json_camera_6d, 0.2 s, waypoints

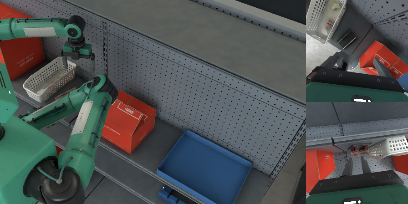R -450 37 1491, 31 -32 89, -92 -32 21, 26. L -324 -152 1441, -8 70 71, 99 13 -2, 110. Base. Camera 1182, 9 -70 -71
{"right": {"position": [-0.450, 0.037, 1.491], "rotation": [-0.220, 0.891, 0.397, -0.924, -0.321, 0.208], "gripper": 0.026}, "left": {"position": [-0.324, -0.152, 1.441], "rotation": [0.110, -0.699, 0.706, 0.991, 0.133, -0.023], "gripper": 0.110}, "base": [0.000, 0.000, 0.000]}

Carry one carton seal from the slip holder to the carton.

{"right": {"position": [-0.445, 0.038, 1.488], "rotation": [-0.226, 0.889, 0.399, -0.923, -0.326, 0.204], "gripper": 0.026}, "left": {"position": [-0.318, -0.149, 1.438], "rotation": [0.111, -0.701, 0.705, 0.990, 0.137, -0.020], "gripper": 0.110}, "base": [0.000, 0.006, 0.000]}
